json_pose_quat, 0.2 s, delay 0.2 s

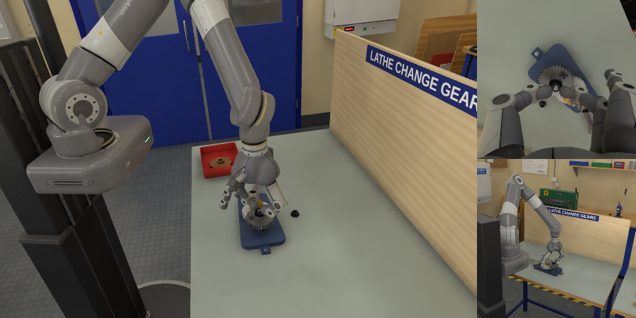R 472 -3 81, 0 0 -100, -86 52 0, 11, tips 0 -19 158, 30 97 176, 0 15 160, -30 95 176. Base. Camera 544 -642 619, -15 85 -51, 99 12 -9
{"arm": {"position": [0.472, -0.003, 0.081], "rotation": [0.002, -0.492, 0.870, -0.002], "gripper": 0.011, "thumb": [0.000, -0.019, 0.158], "index": [0.030, 0.097, 0.176], "middle": [0.000, 0.015, 0.160], "ring": [-0.030, 0.095, 0.176]}, "base": [0.000, 0.000, 0.000]}

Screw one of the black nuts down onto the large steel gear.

{"arm": {"position": [0.471, -0.003, 0.080], "rotation": [-0.001, -0.495, 0.869, 0.001], "gripper": 0.020, "thumb": [0.000, -0.023, 0.158], "index": [0.030, 0.117, 0.163], "middle": [0.000, 0.020, 0.160], "ring": [-0.030, 0.116, 0.164]}}
